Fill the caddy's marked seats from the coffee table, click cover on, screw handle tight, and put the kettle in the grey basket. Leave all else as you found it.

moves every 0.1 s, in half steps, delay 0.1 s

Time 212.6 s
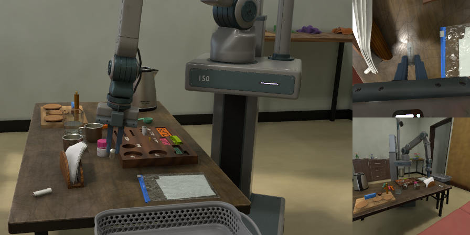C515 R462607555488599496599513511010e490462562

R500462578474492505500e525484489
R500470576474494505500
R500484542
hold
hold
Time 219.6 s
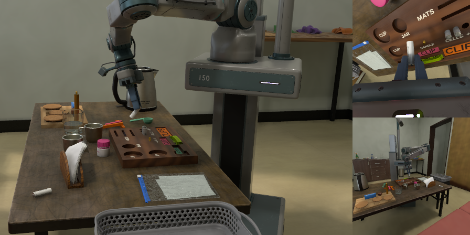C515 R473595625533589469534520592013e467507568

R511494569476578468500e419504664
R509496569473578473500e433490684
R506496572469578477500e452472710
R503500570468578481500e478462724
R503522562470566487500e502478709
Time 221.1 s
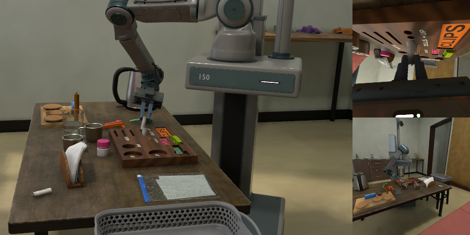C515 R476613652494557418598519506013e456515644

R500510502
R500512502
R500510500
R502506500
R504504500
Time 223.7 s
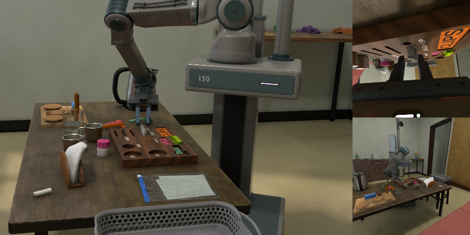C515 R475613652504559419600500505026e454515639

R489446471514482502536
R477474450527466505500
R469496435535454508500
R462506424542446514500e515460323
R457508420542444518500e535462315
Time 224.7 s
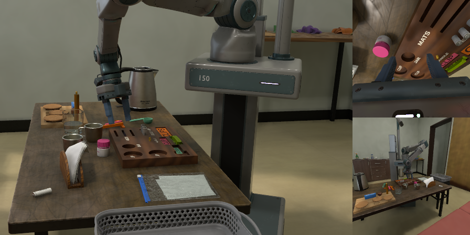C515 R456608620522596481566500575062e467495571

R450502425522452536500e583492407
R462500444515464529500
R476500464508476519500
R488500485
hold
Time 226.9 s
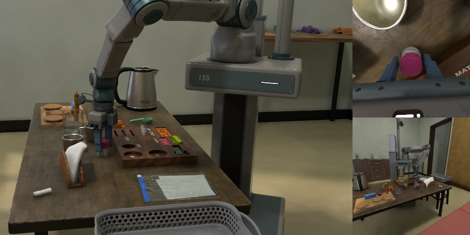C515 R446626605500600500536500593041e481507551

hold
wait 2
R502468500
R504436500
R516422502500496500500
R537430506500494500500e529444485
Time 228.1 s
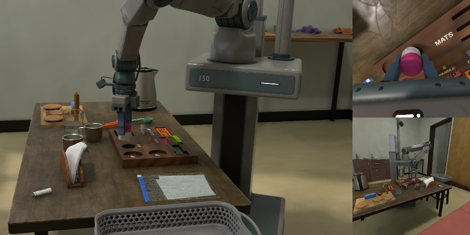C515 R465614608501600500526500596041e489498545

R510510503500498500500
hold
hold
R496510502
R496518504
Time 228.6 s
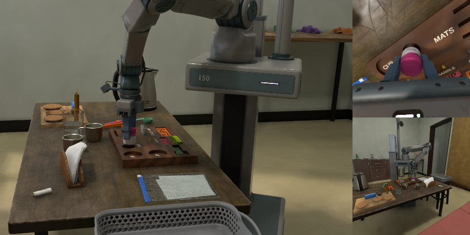C515 R466616608501600500525500597041e489499545

R498522502
R498518500
R500514500
R500510500
hold
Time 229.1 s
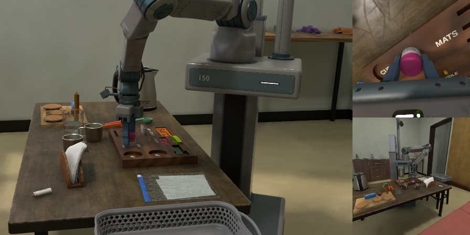C515 R466621609501600500525500597041e487503546

R500502500
hold
hold
R500506500
R500512500500500500511
hold
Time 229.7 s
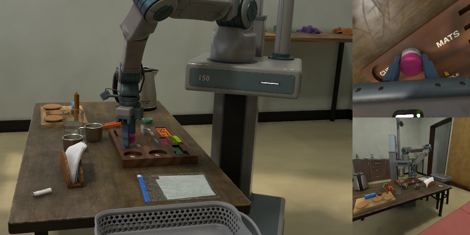C515 R466623609501600500525500597041e487505546

hold
R500500500
hold
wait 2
R490476499500504500500
R474454499500512500500
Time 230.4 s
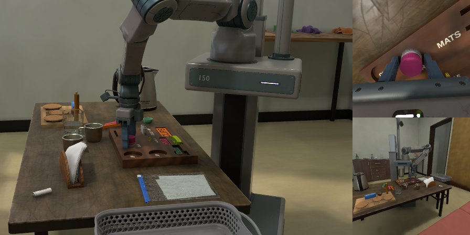C515 R466623609501600500526500597052e487506546

R441444498500528500500
R411446497500542500500e477446533
R387448498500552500500e475462533
R377454497500556500500e471480533
R375466497500558500500e469504529
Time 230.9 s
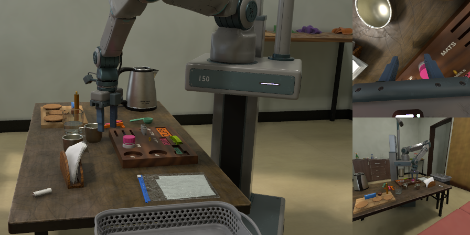C515 R445609608500600500556500583052e483493552

R381478497500558500530
R409488498500544500500
R441494498500528502500
R474500499500514502500
R492502499
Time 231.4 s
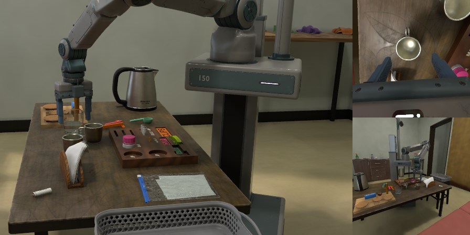C515 R421604608500600500583499555082e475496559

hold
hold
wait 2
R500510500
R498524498
R498546498e488538505
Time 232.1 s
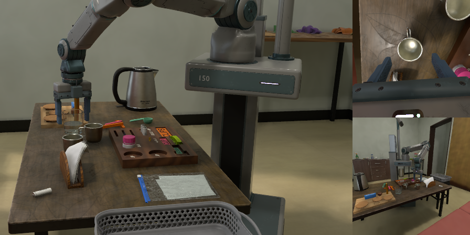C515 R421605608500600500584500555082e475496559

R498564498e488548505
R498568498500502500500e487548509
R498560500e489544509
R498540500
R500522498
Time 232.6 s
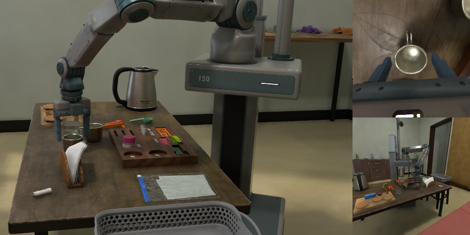C515 R420620608500600500584500554082e472507561

R500510500
hold
R500500500
R500498500500500500476
hold
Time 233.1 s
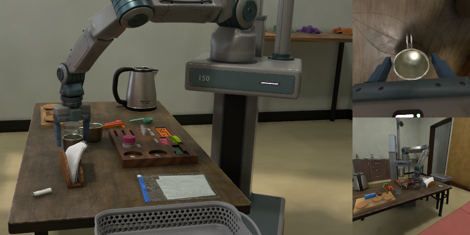C515 R420623608500600500584500554082e472510561

hold
hold
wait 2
R517474494500490500500
R535446488500480500500
R560426477500466500500e544426459
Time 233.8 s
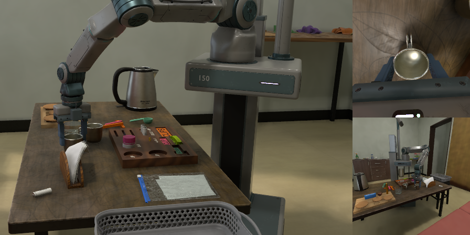C515 R422620607500600500581500558063e474504559

R582424473500456500500e557420454
R597428467500448500500e567418453
R605436465500442498500e574422456
R613456462502438498500e578436457
R617476461502436498500e578452459
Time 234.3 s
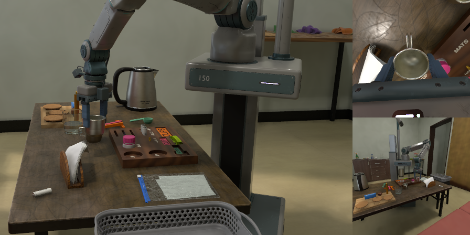C515 R445602599500600500548500588063e492484547

R613494462500438498500e574470462
R601510467500444500500e567490465
R574536476500460500500e539520470
R543554485500476500500e515546474
R519556494
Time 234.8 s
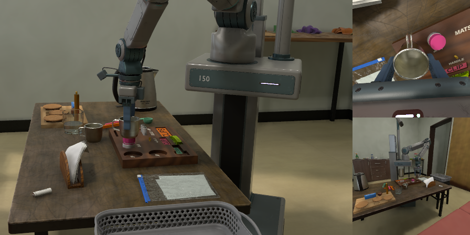C515 R469603590500600500505500600063e505481539

R506542497
R500522500500500500500
hold
hold
R500500500
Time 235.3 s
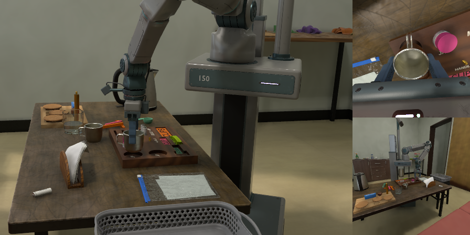C515 R471612590500600501500499600063e504490537

R500502500
R498510500
R498518500498500498500
R498520498
R500514498
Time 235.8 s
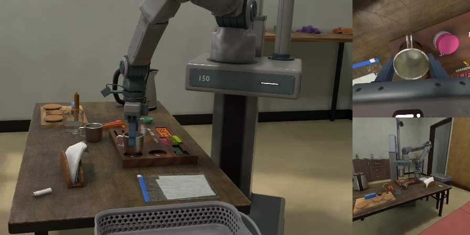C515 R471615590501600500501500600063e503493537

R500512500
R500514500
R500512500
R500506500
R500502500
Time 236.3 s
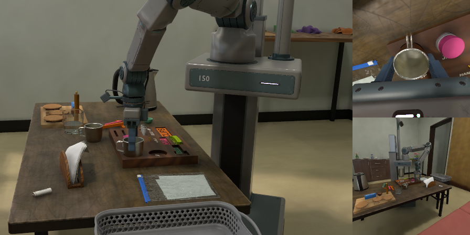C515 R471618589501600500500500600063e502496537

hold
hold
R500502500498500500510
hold
R500500500500500500500
hold
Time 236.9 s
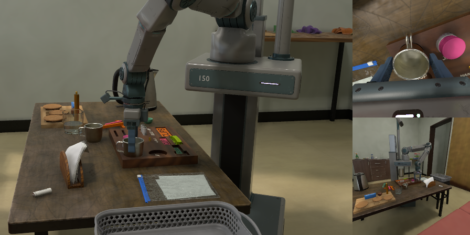C515 R471619589501600499500501600073e502496537

hold
hold
R500466500
R500432500
R498408498500504500500
R491406489500512500500e530408517
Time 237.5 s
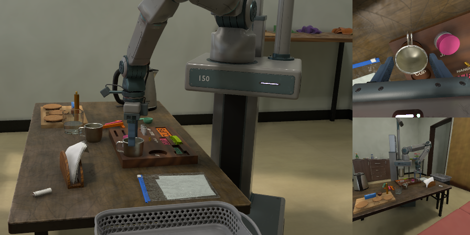C515 R471609589501600499501501600073e505484539

R474418467500534500500e534418516
R456438446500558498460e533442509
R440466428500576498460e524480497
R433488419502586500460e519512486
R431500415502592500488e512532481
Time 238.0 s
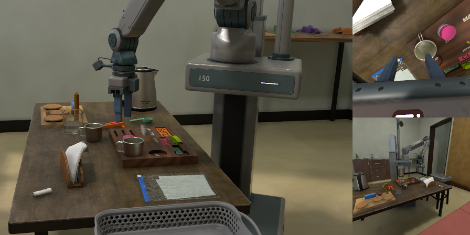C515 R460593577500600499545501589032e512473539

R430500413500594500500e508542479
R428500411500596500500e502548480
R426500407500598500500e494554483
R426500407498600500500e488558485
R426500409498600500500e483562490
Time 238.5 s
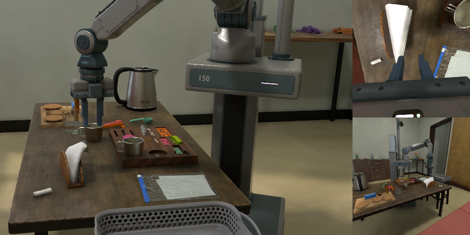C515 R443593556500600500595500532028e513483535

R426504409500600500500e474562497
R426510409500600500500e460566504
R428524413498594500500e457572511
R440552428498580500500e452582517
R456576446498560500500e454584519
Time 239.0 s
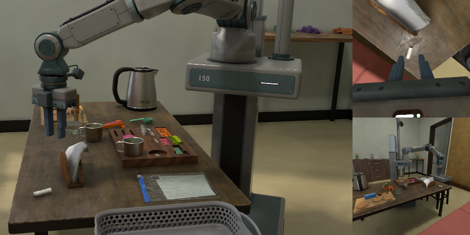C515 R422597530500600501581500441028e502506536

R477590470498532502500e466574518
R491586489498512502500e479562514
R498566498
R498540502498502500500
R500518500
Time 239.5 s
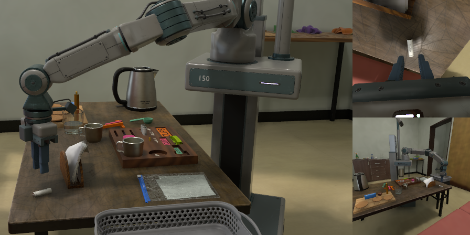C515 R417615525500600501567500425028e496520539

hold
hold
hold
R498516502
R498536502
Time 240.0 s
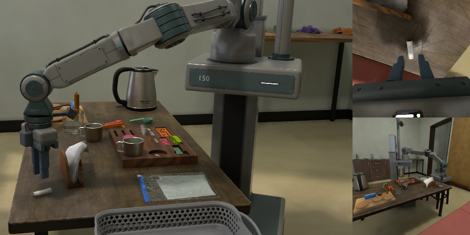C515 R417619525500600500566500425028e495522540

R500554504
R500558504500498500500
R500548504
R500528502
R500510500
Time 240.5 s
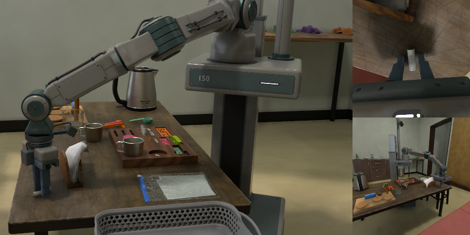C515 R417631526500600500567500426028e493529543

hold
hold
R500498500500500500479
hold
hold
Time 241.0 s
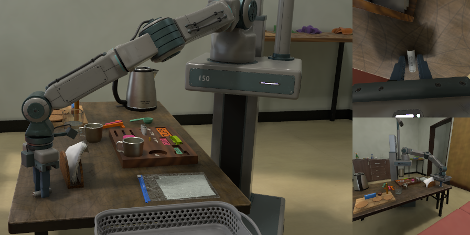C515 R417631525500600500567500426013e493530544

hold
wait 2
R498472520500496500500e509478489
R495442543500490500500e514448482
R492418571500484500500e510426483
R490416594500478500500e505424489
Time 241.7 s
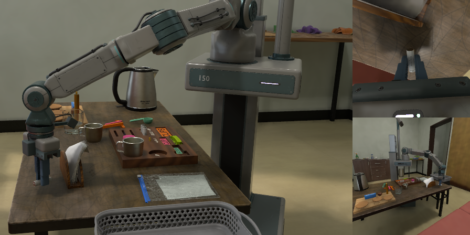C515 R416621534500600500572500430013e494521541

R489414606500476500500
R490414610500474500500
R488426616502474500500
R487446622502472498500e469450527
R485488626502472498500e457484535
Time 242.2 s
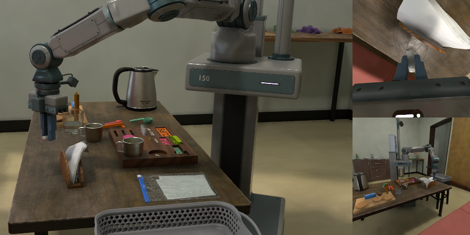C515 R414601564500600500586500449013e490502544

R485530626500472500500e448512542
R487564620500472500500e443532548
R488576614500472500500e439546555
R488582612500474500500e440552559
R488582610500476502500
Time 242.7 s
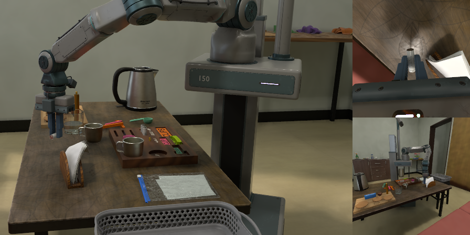C515 R411614592501600500595499470013e478508554

R488576598500478502500
R493566581500480500500
R495544547500488500500
R496524521500496502515
hold
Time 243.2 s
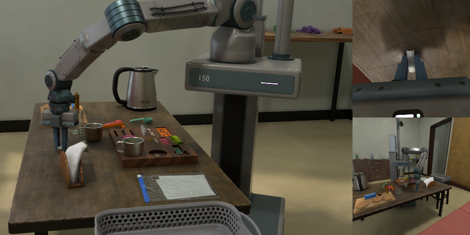C515 R409631612501600499599499486013e467520570

R500502500
hold
hold
hold
R500464500502500500500e510484483
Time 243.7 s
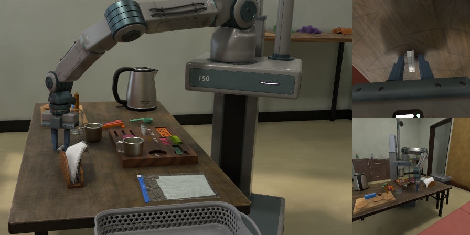C515 R409631613500600500599500486028e467520570

R500434496506500499500
R499444488518500496500
R500478484532500495504
R497496476546500493500
R497498470551500492500
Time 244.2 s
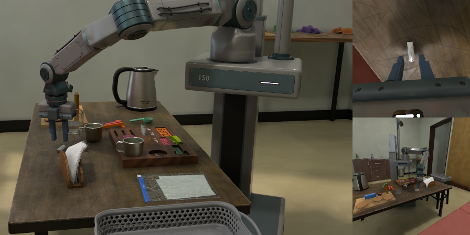C515 R409621609504598521599499486032e474521559

R497496470554500494500e552582460
R497494472550500495500e544580477
R498496480538500496500e525558493
R499498488524500497500
R500500496512500499500
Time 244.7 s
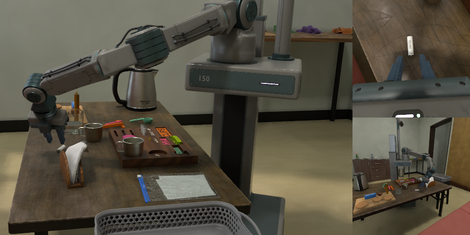C515 R408620603508583556599500486032e483538554

hold
hold
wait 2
R501512508
R502528518
R503538526
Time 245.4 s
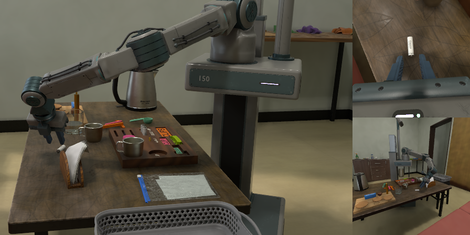C515 R408622604508582557599500486032e483540555

R503538528e488506517
R502530520e486500516
R499520512498500500500e491502511
R501512508
R501508506
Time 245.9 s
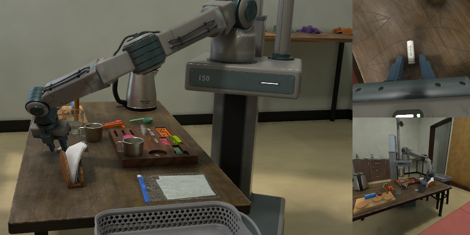C515 R408630609508582557599500486032e480542559

hold
hold
R500504502500500500475
hold
hold
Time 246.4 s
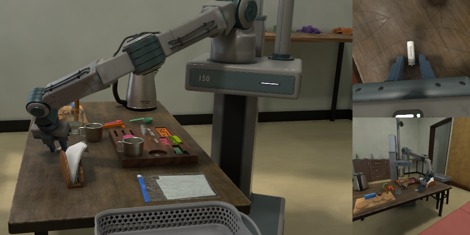C515 R408630610508582556599500486013e480542559

hold
hold
hold
R511480511492496503500
R524454522482492504500
R540432532471488507500
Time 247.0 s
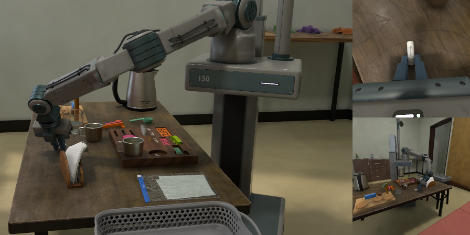C515 R410627611506584553599501488013e481540557

R553428541463486510500e493352477
R564422550457484513500
R570416555455484511500e460312555
R572416557453482509500e454324593
R574422556449482508500e454352618
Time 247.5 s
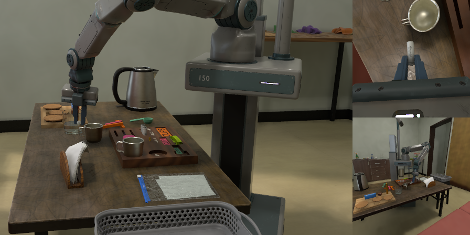C515 R425607623491598519600509500013e477499557

R579438560445482508500e450394638
R583458563442482506500e446438651
R585476565440484506500e441480667
R588488567438486505500e441516681
R590492567438486501500
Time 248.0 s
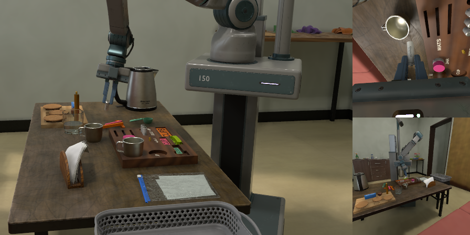C515 R447595638484593468598519507013e464474593

R592492569437486497500
R592492567439488494500
R589492565443490494500
R570494551455494493500
R548500535469496493500
